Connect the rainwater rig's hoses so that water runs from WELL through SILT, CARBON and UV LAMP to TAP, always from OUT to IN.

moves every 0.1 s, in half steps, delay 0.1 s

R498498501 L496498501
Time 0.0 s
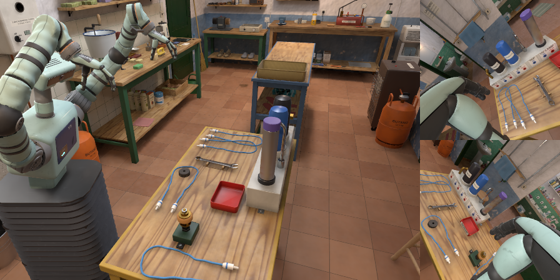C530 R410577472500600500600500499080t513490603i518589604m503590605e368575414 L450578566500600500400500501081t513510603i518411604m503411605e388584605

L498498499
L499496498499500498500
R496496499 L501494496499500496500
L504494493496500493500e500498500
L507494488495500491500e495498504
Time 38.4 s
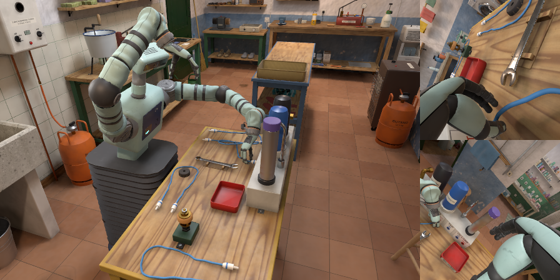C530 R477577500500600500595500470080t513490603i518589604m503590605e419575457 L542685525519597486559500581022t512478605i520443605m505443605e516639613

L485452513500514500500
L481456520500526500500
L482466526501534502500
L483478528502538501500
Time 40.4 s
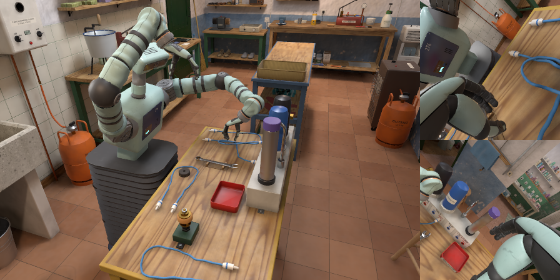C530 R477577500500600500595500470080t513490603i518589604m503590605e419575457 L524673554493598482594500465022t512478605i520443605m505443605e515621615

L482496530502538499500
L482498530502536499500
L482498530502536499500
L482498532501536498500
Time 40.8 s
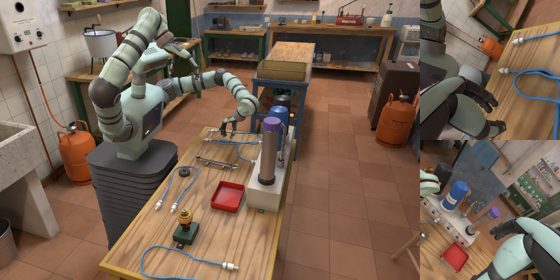C530 R477577500500600500595500470080t513490603i518589604m503590605e419575457 L520673561489598486580500440022t512478605i520443605m505443605e514616616

L484498532501536498500
L483498530502538499500
L482498530502538499500
L482500530501536498500
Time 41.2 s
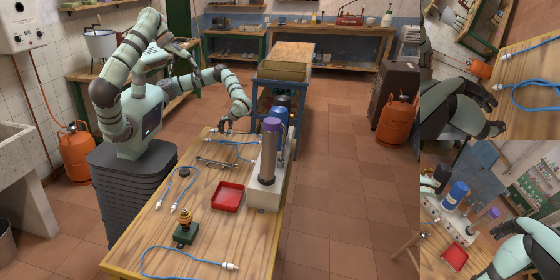C530 R477577500500600500595500470080t513490603i518589604m503590605e419575457 L516673567487599490559500420022t512478605i520443605m505443605e513611617

L482502532501536498500
L482500532502536499500
L482502530502536499500
L483504530501536498500
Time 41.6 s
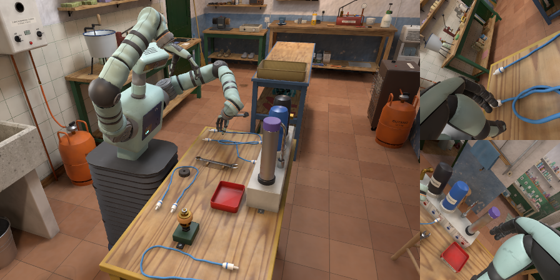C530 R477577500500600500595500470080t513490603i518589604m503590605e419575457 L512674574486599495535500406022t512478605i520443605m505443605e511607620

L483504530501538498500
L483504530499538498500
L482506530499536498500
L482508530501536498500
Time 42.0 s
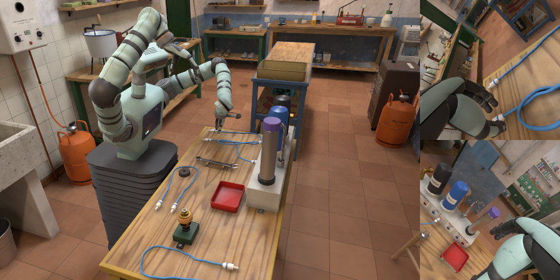C530 R477577500500600500595500470080t513490603i518589604m503590605e419575457 L509676580487599499507500400022t512478605i520443605m505443605e510604623

L483510528502536499500
L483510528500534500500
L483512530500524500500
L483512530500510500500
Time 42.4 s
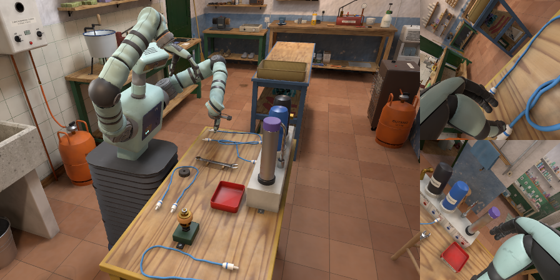C530 R477577500500600500595500470080t513490603i518589604m503590605e419575457 L505679587488599502483500401022t512478605i520443605m505443605e509602627

L488508518
L496502507500500500500
hold
hold
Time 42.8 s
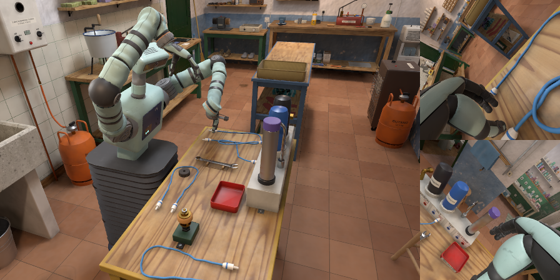C530 R477577500500600500595500470080t513490603i518589604m503590605e419575457 L504680589488599502482500402022t512478605i520443605m505443605e509603628

L497514497500498500500
L496536495500494500500
L496554495500494500500
L496560495499494498500
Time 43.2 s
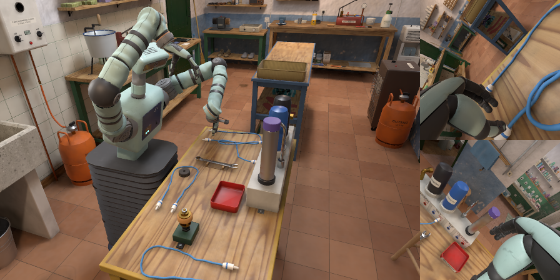C530 R477577500500600500595500470080t513490603i518589604m503590605e419575457 L503688588487599502485500401022t512478605i520443605m505443605e511609626

L498548499
L498528501
L498510501
hold
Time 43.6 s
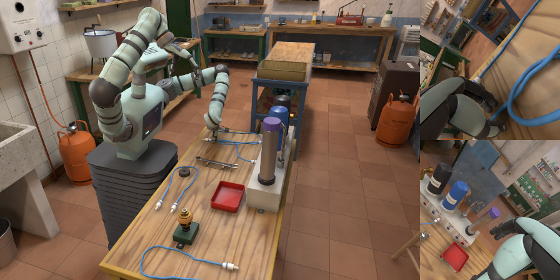C530 R477577500500600500595500470080t513490603i518589604m503590605e419575457 L504695587488599502486500401022t512478605i520443605m505443605e513614624

Lt500497499i500502500m500502500
Lt500494499i500504500m500504500
Lt500495500m500504500
Li500505500m500504500
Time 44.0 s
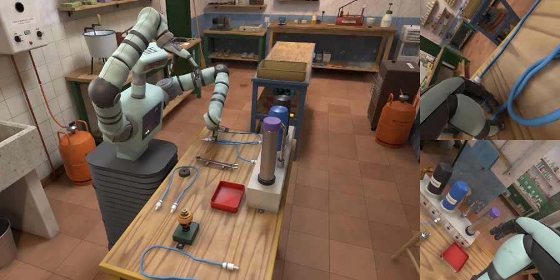C530 R477577500500600500595500470080t513490603i518589604m503590605e419575457 L503695587488599502486500401016t512474604i520444605m505446605e513614624

Lt500497500i500505500m500504500
Lt500496500i500505500m500504500
Lt500496500i500506500m500504500
Lt500496500i500507499m500505500
